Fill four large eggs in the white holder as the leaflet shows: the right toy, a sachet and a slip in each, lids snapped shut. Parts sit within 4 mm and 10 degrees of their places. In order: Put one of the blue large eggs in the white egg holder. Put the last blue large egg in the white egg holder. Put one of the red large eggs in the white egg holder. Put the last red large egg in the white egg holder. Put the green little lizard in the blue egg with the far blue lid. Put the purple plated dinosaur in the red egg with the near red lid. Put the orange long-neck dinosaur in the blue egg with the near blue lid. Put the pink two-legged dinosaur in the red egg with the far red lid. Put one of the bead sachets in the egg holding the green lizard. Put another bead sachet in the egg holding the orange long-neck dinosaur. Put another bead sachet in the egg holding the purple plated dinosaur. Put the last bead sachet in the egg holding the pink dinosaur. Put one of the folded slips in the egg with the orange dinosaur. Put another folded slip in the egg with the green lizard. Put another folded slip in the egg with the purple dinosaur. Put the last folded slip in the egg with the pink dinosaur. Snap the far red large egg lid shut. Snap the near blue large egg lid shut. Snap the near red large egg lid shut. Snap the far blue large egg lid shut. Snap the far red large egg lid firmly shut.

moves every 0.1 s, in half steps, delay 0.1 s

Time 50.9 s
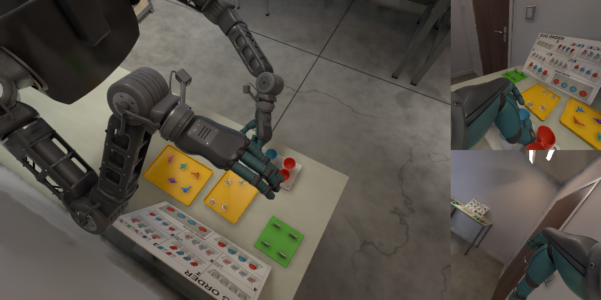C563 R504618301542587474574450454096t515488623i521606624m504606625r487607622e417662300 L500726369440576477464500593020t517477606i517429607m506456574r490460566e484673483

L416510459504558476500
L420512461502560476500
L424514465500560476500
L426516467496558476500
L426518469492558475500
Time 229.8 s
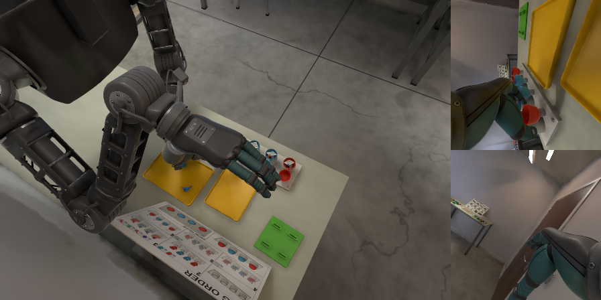C563 R502618301542587474574450454096t515488623i521606624m504606625r487607622e415662301 L488735371544562565416502555034t515487624i515420625m506456574r490460566e438695444

Li500505500
Lt500496500i500505500
Lt500497500i500505500
Lt500497500i500505500
Lt500499500i500502500
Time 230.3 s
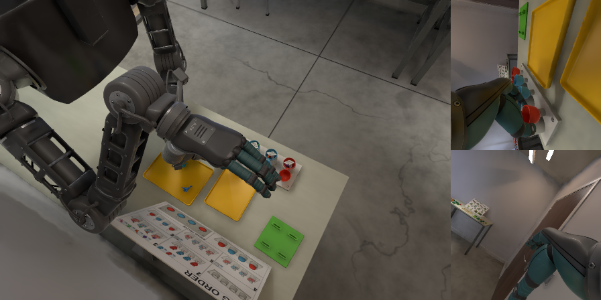C563 R502618301542587474574450454096t515488623i521606624m504606625r487607622e415662301 L488735371544562565416502555024t515480624i515428626m506456574r490460566e438695444

Lt500496499i500504499m500500498r500500498
Lm500500497r500500497
Lt500495499i500505499m500500497
Lm500500497r500500497
Lr500499498
Lm500500498r500499498
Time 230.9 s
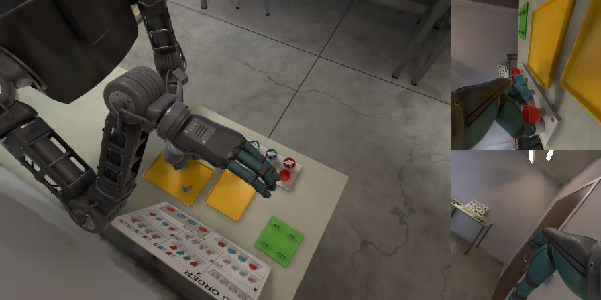C563 R502618301542587474574450454096t515488623i521606624m504606625r487607622e415662301 L488735371544562565416502555023t515480624i515428625m507456569r490459562e438695444

hold
L500496500492500505500
L500492500481500513500
L502488502471500518500
L502486504464500524500e495502542
L504484506458500527500e517500555
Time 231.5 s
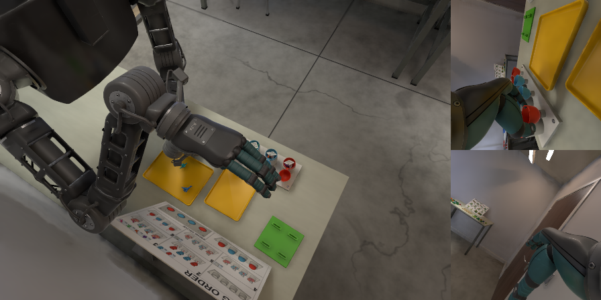C563 R503618301542587474574450454096t515488623i521606624m504606625r487607622e415662301 L488734371540570559416501555023t515480624i515428625m507456568r490459561e436695448

L506482506454500529500e538498565
L507482508452500531500e537494573
L507484510450500533500e517492573
L505484512450500535500e499488572
L507486512448500535500e491486572
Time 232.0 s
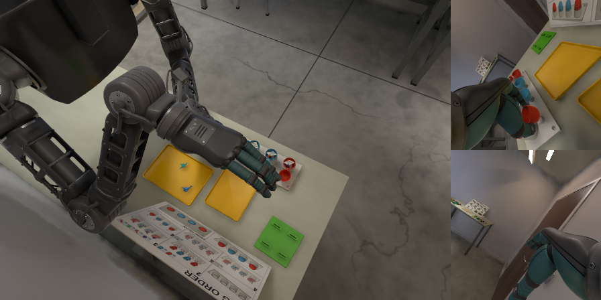C563 R503618301542587474574450454096t515488623i521606624m504606625r487607622e415662301 L488731372518595525416501554023t515480624i515428625m507456568r490459561e442694465

L509488515448498533500e493482574
L511490517450498533500e497478574
L511492517450500533500e501472572
L511496517448500533500e508468571
L509498517452500531500
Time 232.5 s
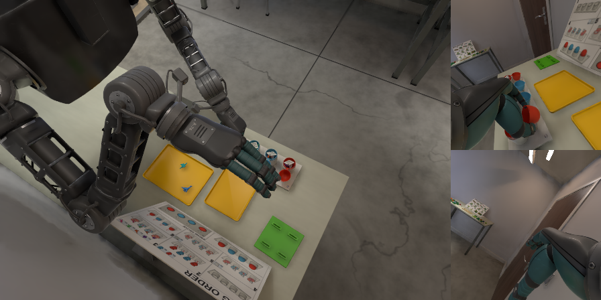C563 R502618301542587474574450454096t515488623i521606624m504606625r487607622e416662301 L490728374484595474415500553023t515480624i515428625m507456568r490459561e441689484

L509498517458500527500
L511498515473500516500
L509498513
L507498512
L507500512
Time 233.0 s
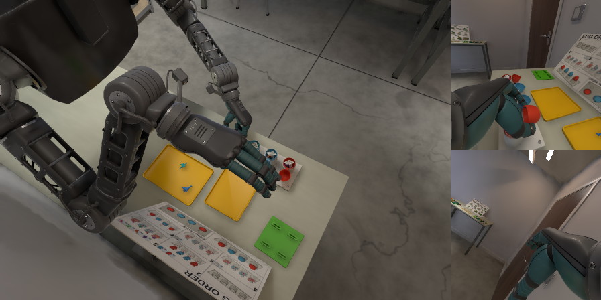C563 R503618301542587474574450454096t515488623i521606624m504606625r487607622e416662301 L492726377468579448415501553023t515480624i515428625m507456568r490459561e445682496

L507502514
L507504512
L507504510
L507506510
L507508512
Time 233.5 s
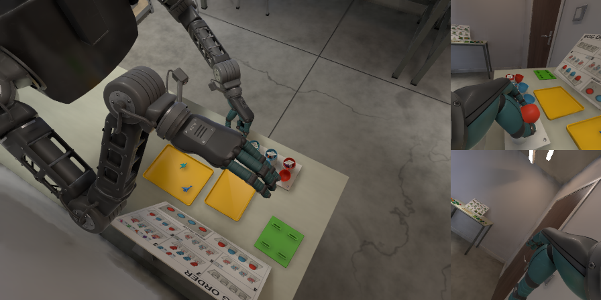C563 R502618301542587474574450454096t515488623i521606624m504606625r487607622e416662301 L494727380468579448415500553023t515480624i515428625m507456568r490459561e447680499

L507510512
L505510510
L506510506
L504510506
L502508504
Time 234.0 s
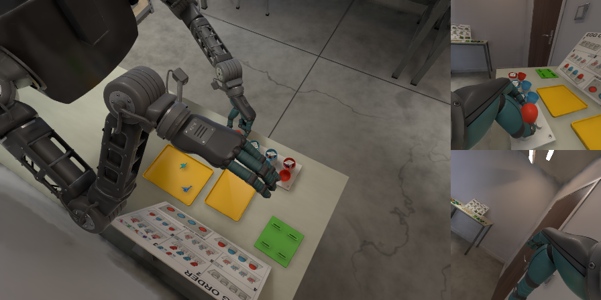C563 R502618301542587474574450454096t515488623i521606624m504606625r487607622e416662301 L495729383468579448415500553022t515480624i515429625m507456568r490459561e448678501

L502506504
L500506502
L500506502
L500508502
hold
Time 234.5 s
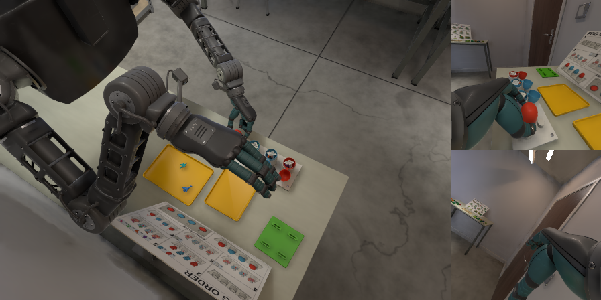C563 R503618301542587474574450454096t515488623i521606624m504606625r487607622e416662301 L496731384468579448415501553022t516480624i515428625m507456568r490459561e448678501

hold
hold
Lt498496500
Lt498497500i500504500
Lt499499500i500501500
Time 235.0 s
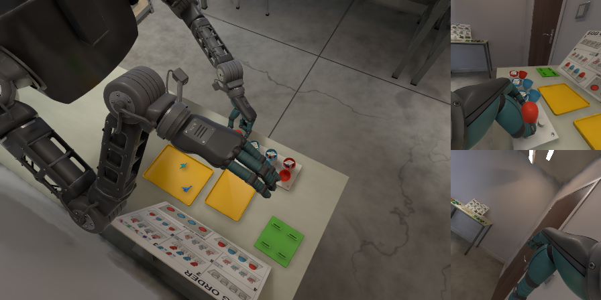C563 R503618301542587474574450454096t515488623i521606624m504606625r487607622e416662301 L496731384468579448415501553023t516480624i515428625m507456568r490459561e448678501

Lt500501500i500499500
Lt500503500i500497500
Lt500504500i500496500
hold
Li500496500m500500502r500500502
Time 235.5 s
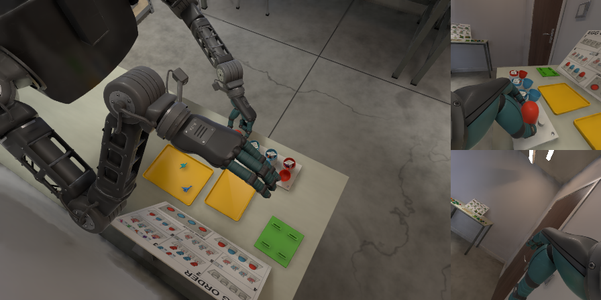C563 R502618301542587474574450454096t515488623i521606624m504606625r487607622e416662301 L496732384468579448415500553027t515483624i515425626m507456568r490459561e448678501

Lm500500504r500501503
Lm500500504r500501504
Lm500500503
L500498500498500502500m500500502r500500502
L498496500483500511500
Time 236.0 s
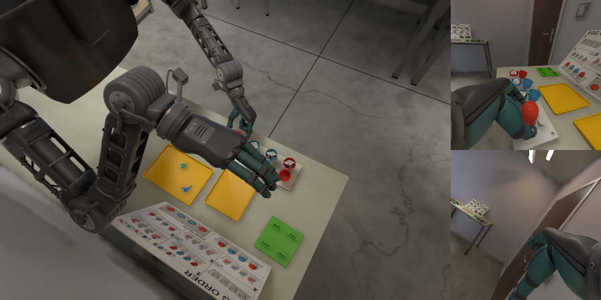C563 R502618301542587474574450454096t515488623i521606624m504606625r487607622e416662301 L496731384468579448415500553031t515484624i515422626m507456572r490460564e448678501

L500494500471500518500t499495500i500506500r500500501
L504496504477500515500
Lt500495500i500506500
Lt500496500i500506500
Lt500496500i500506500
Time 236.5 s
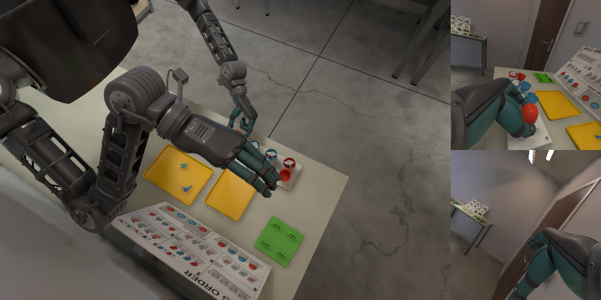C563 R503618301542587474574450454096t515488623i521606624m504606625r487607622e416662301 L496730384461567437415500553024t515481624i515427626m507457574r490460566e455673505

Lt500498499i500504499r500500499
Lm500500498r500500498
Lr500500497
Lm500500497
Lt501498500
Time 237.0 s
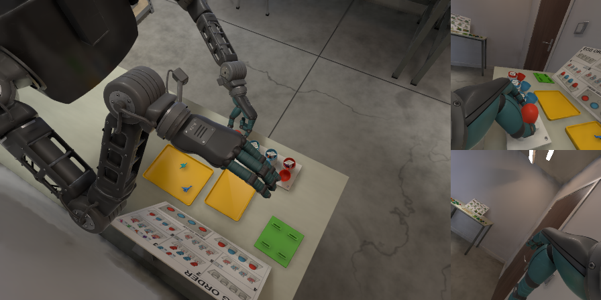C563 R502618301542587474574450454096t515488623i521606624m504606625r487607622e416662301 L495730384461567437415500553023t515480624i515428625m507456572r490460564e455673505

hold
hold
L496498498506500496500
L496496496515500491500
L494492494523500485500
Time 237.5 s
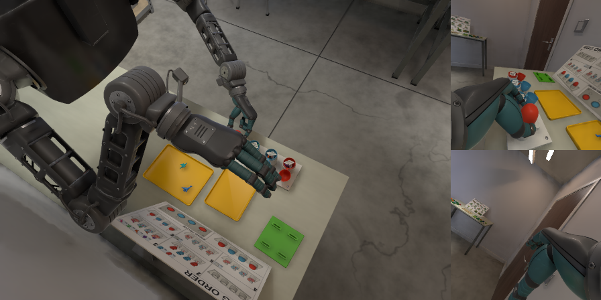C563 R503618301542587474574450454096t515488623i521606624m504606625r487607622e416662301 L495730384461568438415500553023t515480624i515428625m507456570r490460563e454674505

L495490492529500482500
L493488490538500476500
L491486485546500471500
L491486483550500467500
L491488481552500467500
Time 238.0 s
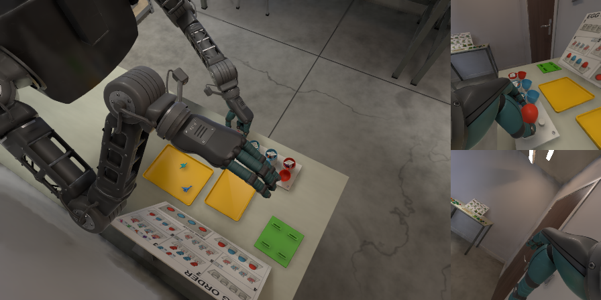C563 R503618301542587474574450454096t515488623i521606624m504606625r487607622e416662301 L494728382476589462416500554023t515480624i515428625m507456570r490460563e445683495

L489490481552500467500
L489492479552500467500
L487496479552500467500
L487498479552500465500t499497500
L487502479552500465500
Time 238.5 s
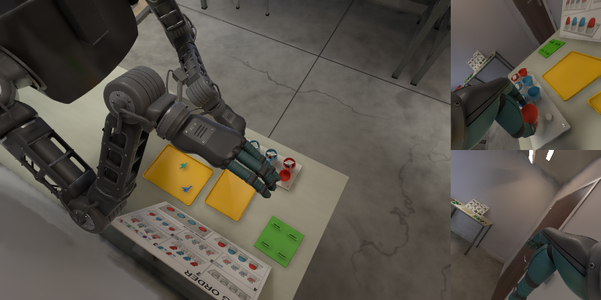C563 R502618301542587474574450454096t515488623i521606624m504606625r487607622e416662301 L492726378508599512415500553023t515480624i515428625m507456570r490460563e446691476

L487504481552500467500
L489506481552500469500
L489508481548500471500
L491508485542500475500
L493508490535500478500
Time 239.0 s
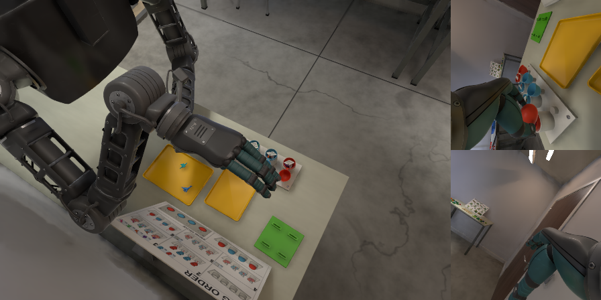C563 R502618301542587473574450454096t515488623i521606624m504606625r487607622e416662301 L490726374534577554415501553023t515480624i515428625m507456570r490460563e449694455

L495506492527500484500
L496504494519500489500t500498500i501502500
L498504498508500495500t500499500i500501500
L500502500t500501500i500499500
Lt500503500i500497500
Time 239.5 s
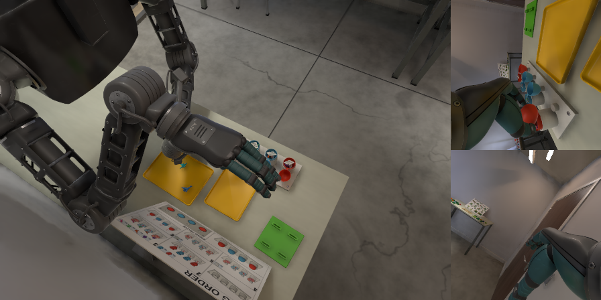C563 R502618301542587474574450454096t515488623i521606624m504606625r487607622e416662301 L489727373542562566416501553023t514480625i515428625m507456570r490460563e449694446

Lt500505500i500495500
Lt500505500i500494500m500500502r500500501
Lm500500503r500500502
hold
Lt501500500r500500502
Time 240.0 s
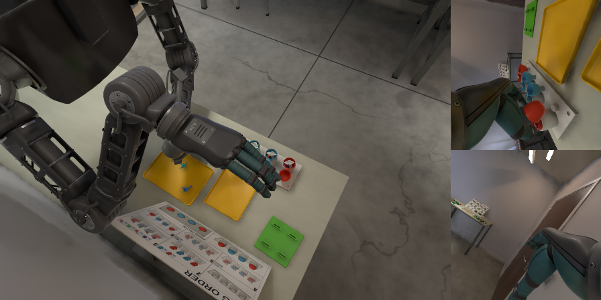C563 R502618301542587474574450454096t515488623i521606624m504606625r487607622e416662301 L489727373542562566416501554032t514486624i515421625m507457573r490460564e449694446

Lm500500501
hold
hold
hold
L500492500
L500480500
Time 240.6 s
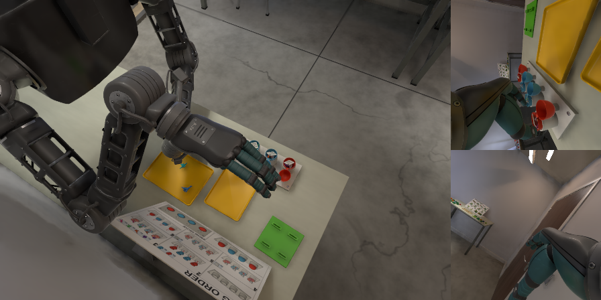C563 R502618301542587474574450454096t515488623i521606624m504606625r487607622e416662301 L489727373542562566416501554032t515486624i515421625m507457574r490460566e449694446

L504466496
L513458491498500502500t500501500i500499500
L536466472492500505500
L561484454488500507500i500499500e528490466
L576506441483500509500e533486458
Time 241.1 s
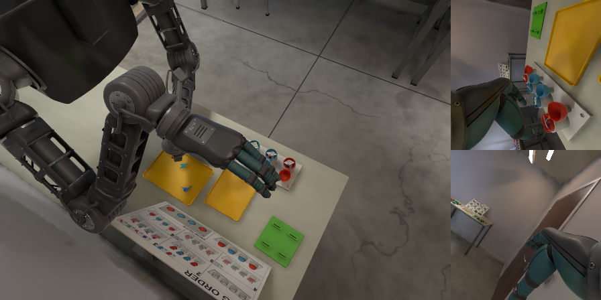C563 R502618301542587474574450454096t515488623i521606624m504606625r487607622e416662301 L493719371541564564416500554033t515486624i515421625m507457574r490460566e451693444

L582520437481500511500
L576524443481500511500
L567524448485502509500
L551520461490502507500
L536514474492500503500
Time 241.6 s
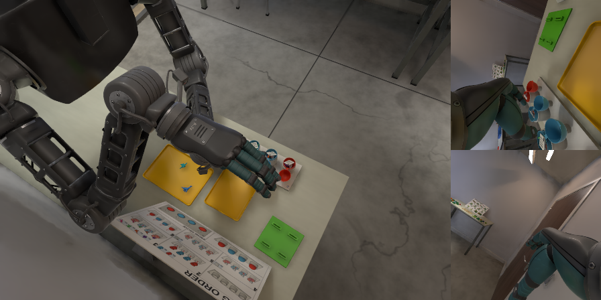C563 R502618301542587474574450454096t515488623i521606624m504606625r487607622e415662301 L511723357535575556415500553033t515487624i515420625m507457574r490460566e459689432

L517506487
hold
L500502500
L500502500
L500502500
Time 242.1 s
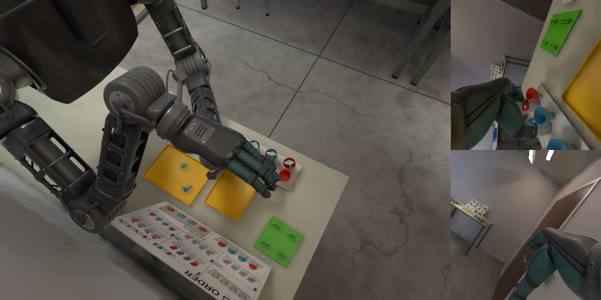C563 R502618301542587474574450454096t515488623i521606624m504606625r487607622e415662301 L517725352534578552416501553033t515487624i515420625m507457574r490460566e461688429

L502510504500502502500
L503520508
L505524510502502502500
L504526506502502502500
L502528502
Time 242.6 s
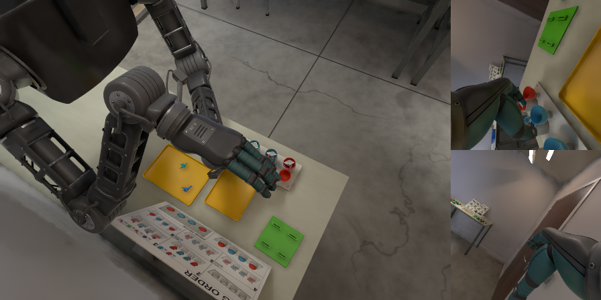C563 R502618301542587474574450454096t515488623i521606624m504606625r487607622e415662301 L518729353533578552416500555033t515487624i515420625m507457574r490460566e461688430

L500526502500502500500
L500520502
L502514500
hold
hold
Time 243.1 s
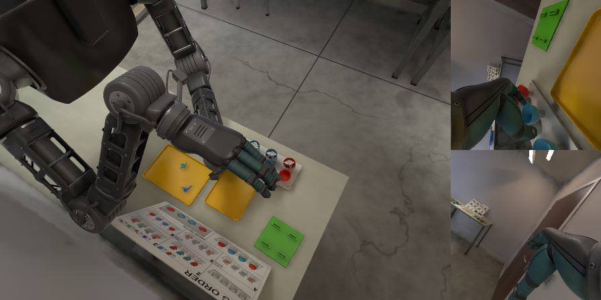C563 R502618301542587474574450454096t515488623i521606624m504606625r487607622e415662301 L518735353534578552417499556033t515487624i515420625m507457574r490460566e460688431

hold
Lt500495500i500505500
hold
Lt500495500i500505500
Lt500496500i500505500
Lt500496500i500505500
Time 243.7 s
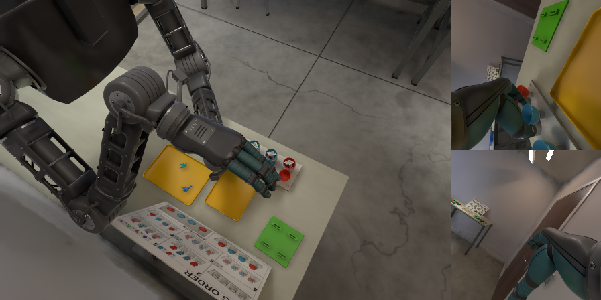C563 R502618301542587474574450454096t515488623i521606624m504606625r487607622e415662301 L518735353534578552417499556027t515483625i515424625m507457574r490460566e460688430

Lt500496500i500505500
Lt500499500i500502500
Lt500496499i501504499m500500498r500500498
Lm500500497r500500497
Lt500494499i500506499m500500497
Lm500500497r500500497
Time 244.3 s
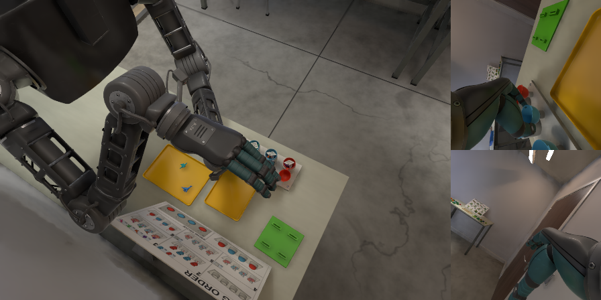C563 R502618301542587474574450454096t515488623i521606624m504606625r487607622e415662301 L518735353534578552417499556023t515480624i515428625m507456572r490460564e460688431

Lr500499498
Li501505499m500500498r500499498
L500498500496500504500
L500496502487500509500
L502492502477498515500e512504531
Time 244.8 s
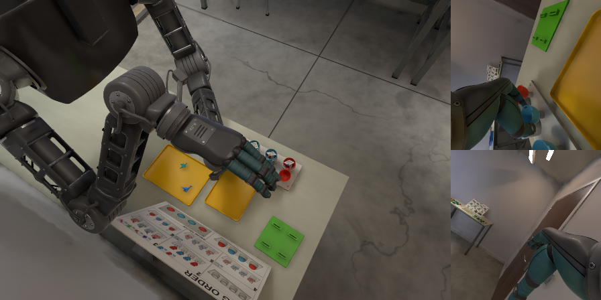C563 R502618301542587474574450454096t515488623i521606624m504606625r487607622e415662301 L518735353533579551417499556022t515480624i515429625m507456569r490459561e460689431

L502490504467498520500e529502546
L506486504460498524500e538498561
L506486506458500527500e536496564
L505484508456500529500e518500565
L505486510452498531500e498506562
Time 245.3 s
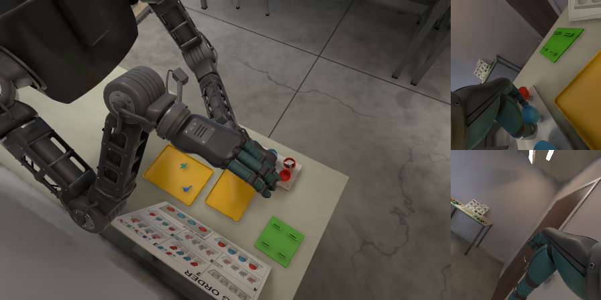C563 R503618301542587474574450454096t515488623i521606624m504606625r487607622e415662301 L518733353516596525417500555022t515480624i515429625m507457569r490459561e467689443

L505488510450498533500e490506561
L507490510450498533500
L509490513450500531500
L509492515450500531500
L509494515450498531500
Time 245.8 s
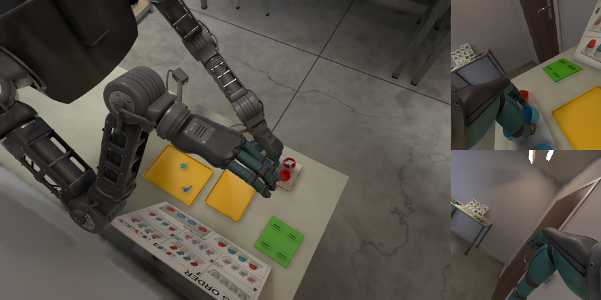C563 R503618301542587474574450454096t515488623i521606624m504606625r487607622e415662301 L519730354487597481416500554022t515480624i515429625m507457569r490459561e465690459

L509496515450498531500
L507498514452500531500
L509500515452500531500t502495499
L511498515462498526500
L509496515479498513500
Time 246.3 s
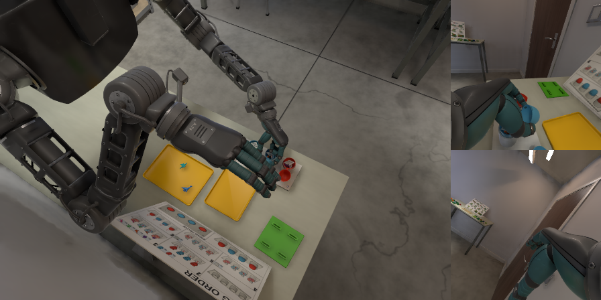C563 R503618301542587474574450454096t515488623i521606624m504606625r487607622e415662301 L520728357463572442416500554022t515480624i515429625m507457569r490459561e464688471

L507496512
L505498512
L507500512
L507502512
L507504512
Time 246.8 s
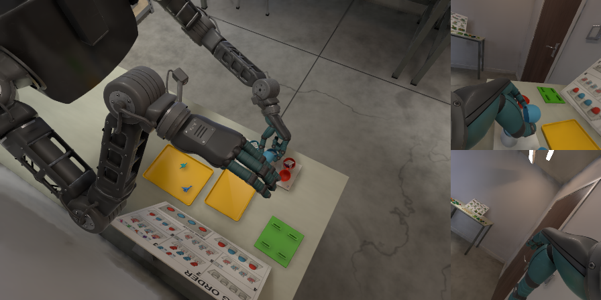C563 R503618301542587474574450454096t515488623i521606624m504606625r487607622e415662301 L522727360460565435415500553022t516480624i515428625m507457569r490459561e464687474

L507504512
L509506513
L507508512
L505510510t499495500
L505512508
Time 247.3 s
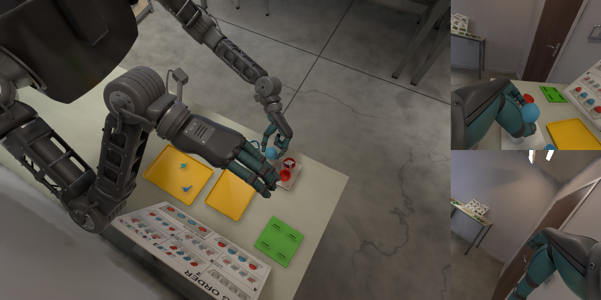C563 R502618301542587474574450454096t515488623i521606624m504606625r487607622e415662301 L524728363460565435415500553022t516480624i515429625m507457569r490459561e465686476

L506512506
L504508504
L502506504
L502506502
L502506502
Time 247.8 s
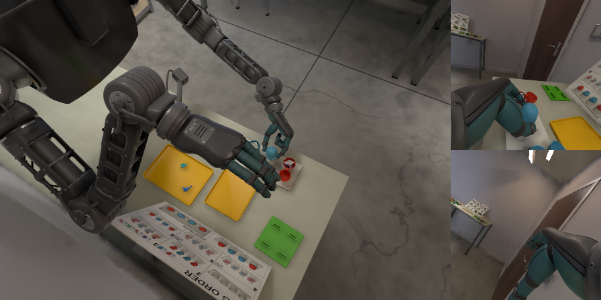C563 R502618301542587474574450454096t515488623i521606624m504606625r487607622e415662301 L525731365460565435415500553022t516480625i515429625m507457569r490459561e465686476

L500504502
L500504502
hold
hold
Lt499496499i500504500
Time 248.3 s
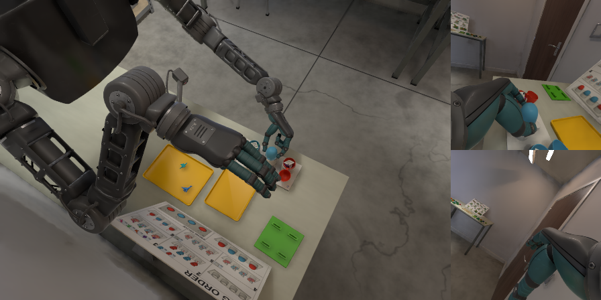C563 R502618301542587474574450454096t515488623i521606624m504606625r487607622e415662301 L525732365460565435415500553022t516480625i515429625m507457569r490459561e465686476

Lt500499500i500501500
Lt500501500i500499500
Lt500503500i500497500
Lt500505500i500495500
Lt499505500i500494500m500500503r500501502
